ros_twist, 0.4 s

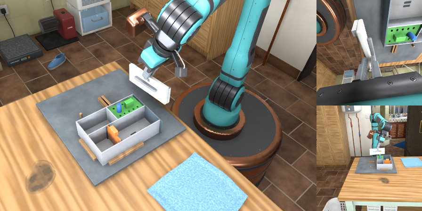R 557 88 124, 10 -39 -92, 97 25 -1, 11. Camera 920 652 659, -42 -58 -70, -84 53 6

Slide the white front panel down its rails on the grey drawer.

twist: {linear: {x: 0.022, y: 0.026, z: 0.053}, angular: {x: 0.00, y: -0.01, z: 1.16}}
gripper: {position: 0.000}
